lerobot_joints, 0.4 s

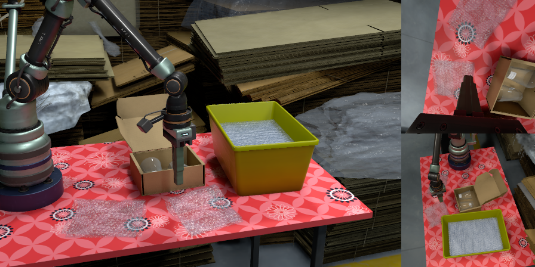R joints 25 25 112 43 -37, 357 -170 83, 1 0 -100, -20 98 -1, 0. Camera 143 -1169 605, 24 90 -37, 97 -26 0
{"j1.pos": 25.4, "j2.pos": 24.6, "j3.pos": 112.3, "j4.pos": 42.6, "j5.pos": -37.2, "grip.pos": 0}

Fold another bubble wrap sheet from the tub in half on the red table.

{"j1.pos": 18.3, "j2.pos": 17.4, "j3.pos": 109.4, "j4.pos": 52.7, "j5.pos": -30.1, "grip.pos": 0}
